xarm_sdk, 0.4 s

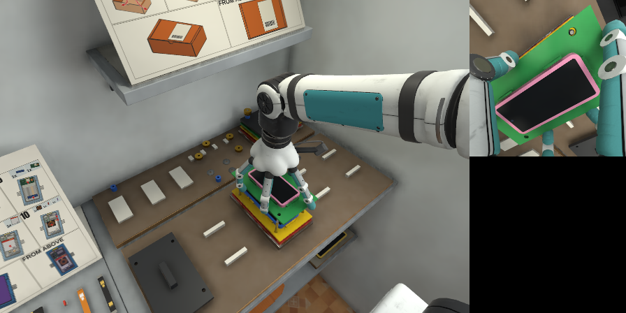R 477 -13 123, 0 0 -100, 0 100 0, 118, tips 0 -69 147, 99 -33 140, 39 53 147, -38 53 147, -100 -33 140. Base. Camera 186 309 648, 57 -42 -70, -60 -80 -1
arm.set_servo_cartesian([477.4, -13.1, 123.3, -179.7, -0.2, -179.9])
arm.set_gripper_position(633)
arm.move_thumb(0.0, -69.3, 146.8)
arm.move_index(99.1, -32.6, 140.4)
arm.move_middle(39.0, 53.3, 146.7)
arm.move_ring(-38.1, 53.2, 146.7)
arm.move_little(-99.6, -32.5, 140.1)
base.move(0.0, 0.0, 0.0)

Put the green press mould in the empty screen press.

arm.set_servo_cartesian([476.9, -11.9, 120.2, -179.9, -0.2, -179.9])
arm.set_gripper_position(553)
arm.move_thumb(0.0, -51.9, 146.7)
arm.move_index(96.4, -31.6, 142.1)
arm.move_middle(33.6, 39.6, 146.7)
arm.move_ring(-34.0, 39.1, 146.7)
arm.move_little(-99.4, -32.0, 140.5)
base.move(0.0, -0.1, 0.0)
